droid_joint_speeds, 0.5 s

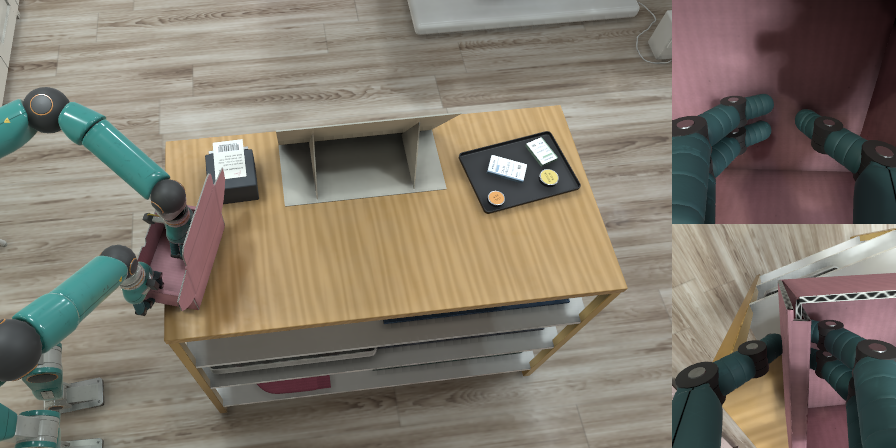R joints 131 20 -122 83 127 -45 -3, 480 65 850, 4 8 -100, 33 94 8, 4, tips 0 -8 142, 12 13 145, -12 13 145. L joints 106 53 -99 79 102 -69 -65, 570 193 838, -1 0 -100, 35 94 0, 17, tips 0 17 143, 12 -16 145, -12 -17 145. Torso joints 439. Base. Camera 804 -520 2203, 8 46 -88, 99 -16 1

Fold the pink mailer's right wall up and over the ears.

[-0.08, 0.11, 0.02, 0.01, -0.08, -0.02, -0.25, 1.00, 0.000, 0.000, 0.000, 0.000, 0.000, 0.000, 0.000, 0.000, 0.000, -0.13, 0.10, 0.40, -0.14, 0.52, 0.01, -0.11, 1.00, 0.000, -0.048, -0.019, 0.000, 0.038, -0.014, 0.000, 0.041, -0.012, 0.001, 0.000, 0.000, 0.000]
